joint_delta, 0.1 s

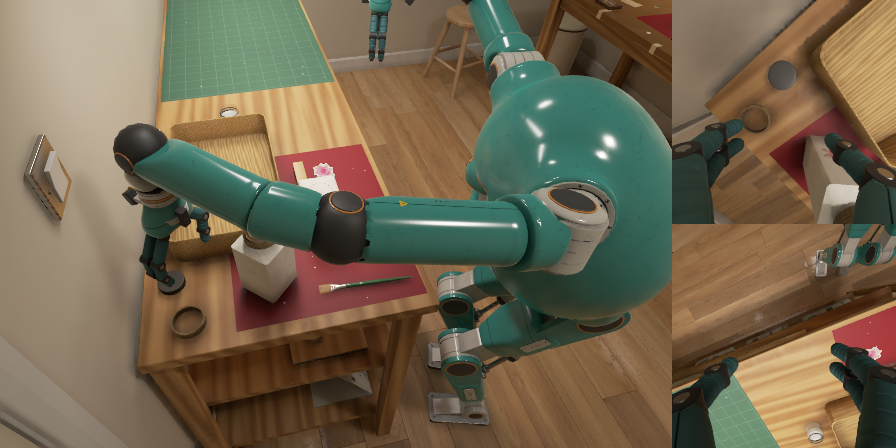R joints 27 104 31 107 -69 113 122, 384 -429 1018, 0 0 -100, 0 100 0, 101, tips 0 -60 146, 12 59 147, -12 59 147. L joints 123 48 -83 42 -80 96 -90, 684 240 928, 0 0 -100, -37 -93 0, 89, tips 0 54 146, 12 -52 147, -12 -52 147. Torso joints 365. Base. Camera 359 691 1542, 8 -67 -74, -99 -12 0

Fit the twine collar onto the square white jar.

R500500500500500500500501t500500500i500500500m500500500 L469529499490490481423501t500500500i500500500m500500500
